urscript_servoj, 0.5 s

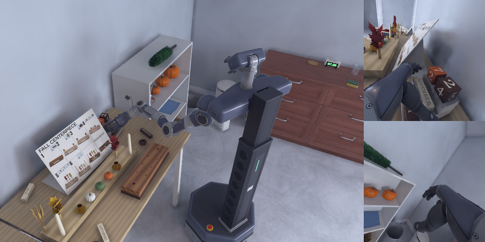R joints 47 31 -14 120 28 -71 -4, 526 -375 305, 66 -6 -75, 73 -16 66, 70, tips 15 4 125, 24 89 125, 6 90 125, -10 40 66, -21 39 60. L joints 21 50 -23 38 -50 -75 147, 645 536 78, 59 54 -60, 58 -80 -16, 96, tips 15 25 116, 21 -118 116, 3 -119 117, -12 -120 114, -28 -115 94. Torso joints 545. Base. Camera -832 1119 1355, 61 -49 -63, -59 -81 6
servoj([0.8126, 0.5386, -0.2526, 2.0912, 0.4896, -1.2435, -0.0631]) # right
rq_move(69) # right
set_thumb([0.015, 0.004, 0.125]) # right
set_index([0.024, 0.089, 0.125]) # right
set_middle([0.006, 0.090, 0.125]) # right
set_ring([-0.010, 0.040, 0.066]) # right
set_little([-0.021, 0.039, 0.060]) # right
servoj([0.3717, 0.8694, -0.3990, 0.6662, -0.8774, -1.3055, 2.5579]) # left
rq_move(0) # left
set_thumb([0.015, 0.025, 0.116]) # left
set_index([0.021, -0.118, 0.116]) # left
set_middle([0.003, -0.119, 0.117]) # left
set_ring([-0.012, -0.120, 0.114]) # left
set_little([-0.028, -0.115, 0.094]) # left
set_torso([0.545])
set_base([0.000, 0.000, 0.0000])

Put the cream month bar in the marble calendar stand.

servoj([0.8124, 0.5411, -0.2523, 2.0910, 0.4897, -1.2455, -0.0618]) # right
rq_move(68) # right
set_index([0.024, 0.090, 0.125]) # right
set_little([-0.021, 0.039, 0.059]) # right
servoj([0.4211, 0.6911, -0.4390, 1.1576, -0.8723, -1.5310, 2.3331]) # left
set_thumb([0.015, 0.029, 0.113]) # left
set_index([0.021, -0.122, 0.113]) # left
set_middle([0.004, -0.122, 0.114]) # left
set_ring([-0.012, -0.124, 0.111]) # left
set_little([-0.029, -0.119, 0.090]) # left
set_base([0.000, 0.000, -0.0003])
